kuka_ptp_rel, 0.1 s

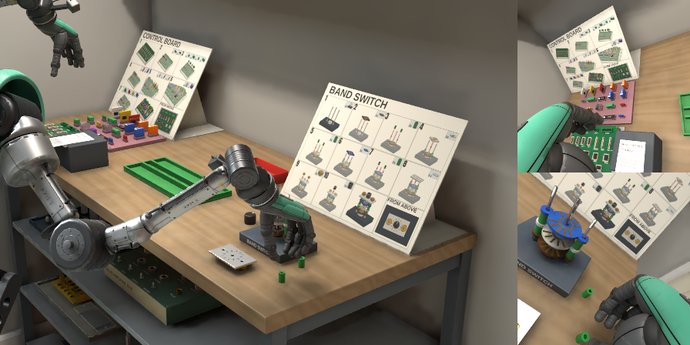R joints -16 38 92 89 53 -93 -33, 123 -752 904, 0 0 -100, 83 -56 0, 20, tips 15 29 125, 21 64 125, 4 65 125, -13 65 122, -27 68 109. L joints 121 13 -81 90 -105 95 -105, 506 -67 1127, 0 0 -100, -100 0 0, 96, tips 15 12 123, 21 -106 124, 4 -106 125, -13 -107 122, -28 -104 102. Torso joints 211. Base. Camera -1091 -1107 1525, 89 30 -34, 32 -95 1

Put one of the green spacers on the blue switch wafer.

R: PTP_REL {A1 0.13, A2 -0.33, A3 -0.29, A4 -0.03, A5 -0.09, A6 0.39, A7 -0.16}
R: GRIP(20.7)
